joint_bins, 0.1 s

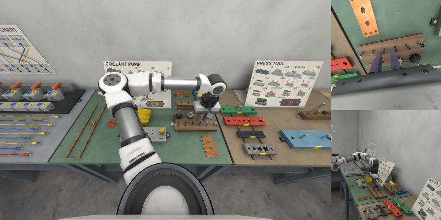R joints -34 101 87 122 79 87 91, 600 -190 99, -1 0 -100, -3 100 0, 22. Torso joints 637. Base. Head 0 49. Camera 248 0 576, 66 0 -75, 0 -100 0

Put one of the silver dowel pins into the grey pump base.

137 127 132 122 130 126 118 51 128 128 128 128 128 128
